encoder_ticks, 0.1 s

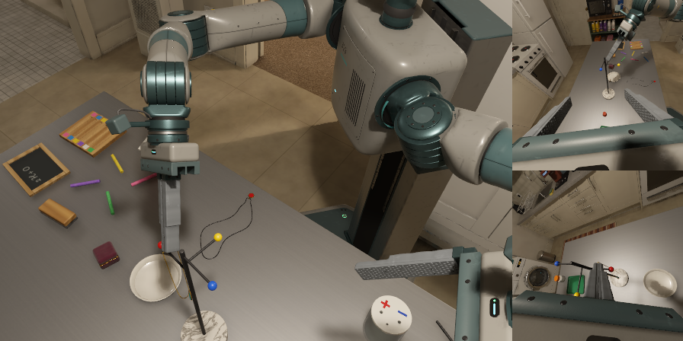R joints 93 -9 -71 78 -98 65 65, 577 351 324, 15 68 -72, 44 -70 -57, 0. L joints 62 123 -40 105 -36 70 -43, 368 579 448, 65 -41 -64, -56 -82 -5, 128. Torso joints 702. Camera 517 730 919, -14 -64 -76, -98 22 0
3111,1950,1241,2937,934,2789,2785,0,2752,3449,1591,3243,1634,2845,1556,128,702

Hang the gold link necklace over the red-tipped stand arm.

3112,1949,1241,2935,935,2789,2784,13,2752,3449,1591,3243,1634,2845,1556,128,702
